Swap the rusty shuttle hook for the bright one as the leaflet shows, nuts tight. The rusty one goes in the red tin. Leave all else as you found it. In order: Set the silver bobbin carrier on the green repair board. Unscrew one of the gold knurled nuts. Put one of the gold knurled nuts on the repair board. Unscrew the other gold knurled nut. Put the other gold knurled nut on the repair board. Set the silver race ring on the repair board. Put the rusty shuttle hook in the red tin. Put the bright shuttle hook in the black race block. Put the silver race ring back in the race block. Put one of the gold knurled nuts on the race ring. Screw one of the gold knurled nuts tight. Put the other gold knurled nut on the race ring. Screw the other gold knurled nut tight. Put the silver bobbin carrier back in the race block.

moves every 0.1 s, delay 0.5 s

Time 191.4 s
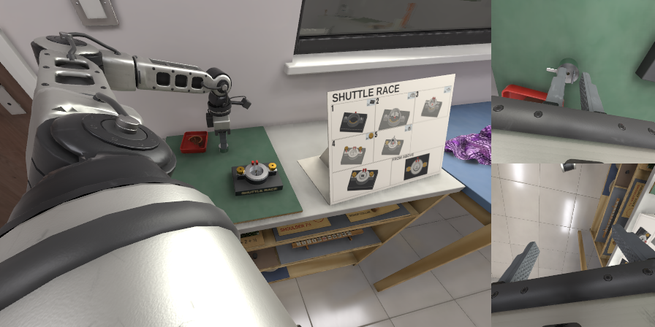C545 R574524244500600500442500582110e588483174 L480604377500600500516500401020e425528336 E555545

L500474500
L501471499
L504470495
L509472488
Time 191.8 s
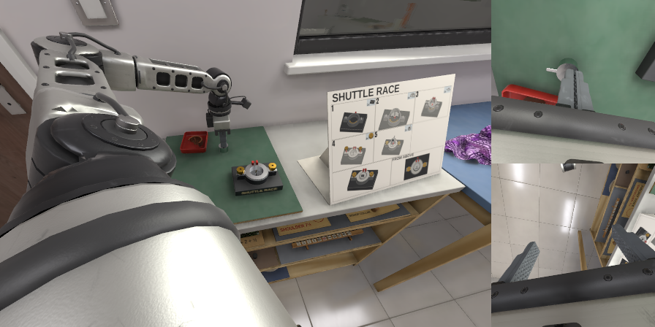C545 R574524244500600500442500582110e588483174 L480604377499600500516500401001e425528336 E555545

L517481477
L525490468
L529496463
L530499461
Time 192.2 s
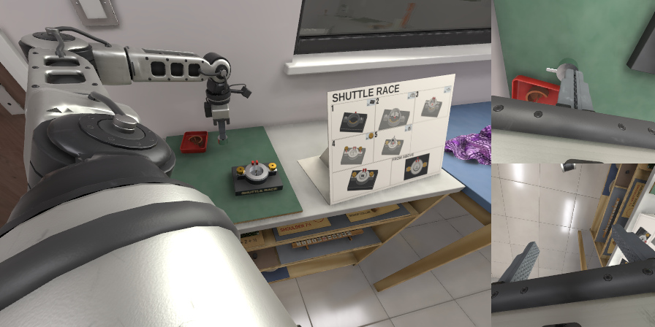C545 R574524244500600500442500582110e588483174 L480592377500600500516501401001e423526334 E555545

L530501460
L530501461
L529502463
L525505468
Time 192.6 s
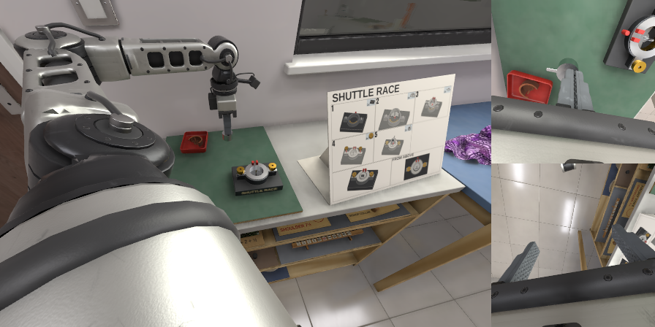C545 R574524244500600500442500582110e588483174 L489585365499600501516501401001e424527335 E555545

L516510479
L507513490
L502510497
hold
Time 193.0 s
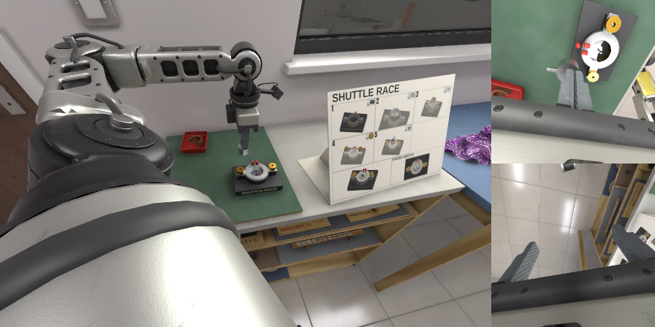C545 R574524244500600500442500582110e588483174 L500585350499600501516501401001e429530339 E555545

L500500500
hold
L500500500
L500502500
